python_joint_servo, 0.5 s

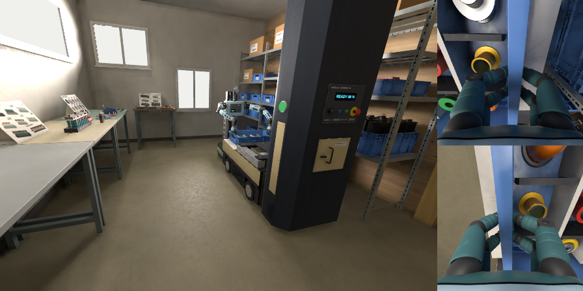R joints 84 24 -110 58 97 -67 -56, 582 -192 569, 0 0 -100, 0 100 0, 0, tips 18 -8 132, 19 0 123, -19 0 122, -19 -9 131. L joints 80 39 -105 47 -81 69 97, 585 383 570, 0 0 -100, 0 100 0, 0, tips 19 9 130, 19 0 123, -19 1 123, -19 10 132. Torso joints 455. Base. Camera 2918 -1123 1220, -91 28 -30, 28 96 3
right.servo_j([1.459, 0.428, -1.921, 1.018, 1.695, -1.173, -0.984])
right.gripper.move(0.000)
right.move_thumb(0.018, -0.008, 0.132)
right.move_index(0.019, 0.000, 0.123)
right.move_middle(-0.019, 0.000, 0.122)
right.move_ring(-0.019, -0.009, 0.131)
left.servo_j([1.399, 0.688, -1.839, 0.821, -1.408, 1.199, 1.687])
left.gripper.move(0.000)
left.move_thumb(0.019, 0.009, 0.130)
left.move_index(0.019, 0.000, 0.123)
left.move_middle(-0.019, 0.001, 0.123)
left.move_ring(-0.019, 0.010, 0.132)
torso.move(0.455)
base.move(0.000, 0.000, 0.000)

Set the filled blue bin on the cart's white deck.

right.servo_j([1.436, 0.415, -1.919, 0.986, 1.693, -1.166, -0.998])
right.move_thumb(0.019, -0.009, 0.130)
right.move_index(0.019, -0.006, 0.119)
right.move_middle(-0.019, -0.006, 0.118)
right.move_ring(-0.019, -0.008, 0.131)
left.servo_j([1.376, 0.668, -1.836, 0.781, -1.402, 1.190, 1.670])
left.move_thumb(0.019, 0.004, 0.130)
left.move_index(0.019, 0.005, 0.121)
left.move_middle(-0.019, 0.006, 0.120)
left.move_ring(-0.019, 0.009, 0.132)
